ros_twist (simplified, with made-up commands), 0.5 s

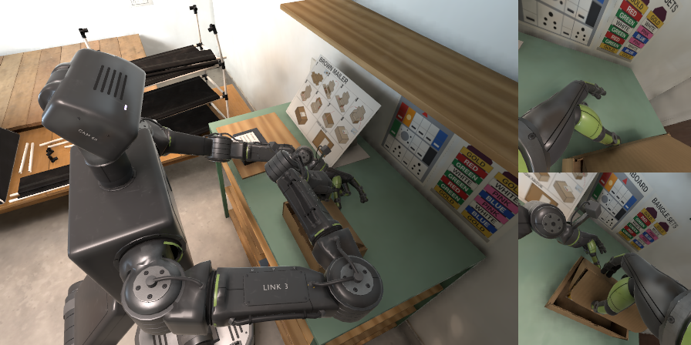R 474 -28 940, 6 -1 -100, 100 -3 6, 58, tips 15 7 124, 24 81 125, 6 81 125, -10 41 64, -22 40 58. L 632 -36 843, -8 -89 -44, -99 1 16, 90, tips 15 6 124, 24 -100 126, 6 -99 126, -10 -40 66, -21 -39 60. Base. Camera 131 -437 1611, 26 62 -74, 92 -40 -1

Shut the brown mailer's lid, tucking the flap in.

right_twist: {linear: {x: -0.038, y: 0.003, z: -0.054}, angular: {x: -0.03, y: -0.74, z: 0.00}}
right_gripper: {position: 0.038}
right_thumb: {thumb_x: -0.001, thumb_y: 0.006, thumb_z: 0.000}
right_index: {index_x: 0.000, index_y: -0.009, index_z: 0.000}
right_middle: {middle_x: 0.000, middle_y: -0.008, middle_z: 0.000}
right_ring: {ring_x: 0.000, ring_y: 0.000, ring_z: -0.002}
right_little: {little_x: 0.002, little_y: 0.000, little_z: -0.002}
left_twist: {linear: {x: 0.001, y: 0.000, z: -0.001}, angular: {x: 0.00, y: 0.00, z: 0.00}}
left_gripper: {position: 0.090}
left_thumb: {thumb_x: 0.000, thumb_y: 0.000, thumb_z: 0.000}
left_index: {index_x: 0.000, index_y: 0.000, index_z: 0.000}
left_middle: {middle_x: 0.000, middle_y: 0.000, middle_z: 0.000}
left_ring: {ring_x: 0.000, ring_y: 0.000, ring_z: 0.000}
left_little: {little_x: 0.000, little_y: 0.000, little_z: 0.000}
cmd_vel: {linear: {x: 0.000, y: 0.000}, angular: {z: 0.000}}
